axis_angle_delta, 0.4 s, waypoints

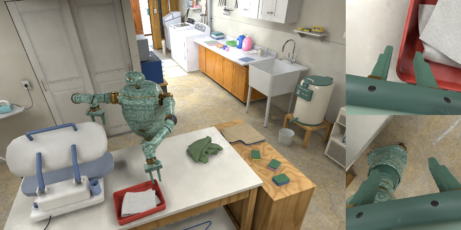R 360 -260 246, 0 -1 -100, -1 -100 1, 80. L 725 312 70, 42 28 -87, 57 -82 1, 36. Base. Camera 1670 729 1162, -83 -23 -51, -23 97 -8

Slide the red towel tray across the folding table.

right position: 0.0 0.0 0.0
left position: 1.6 1.1 -3.2; rotation: 0.05 -1.00 -0.02 0.2
base: 0.0 0.0 0.0
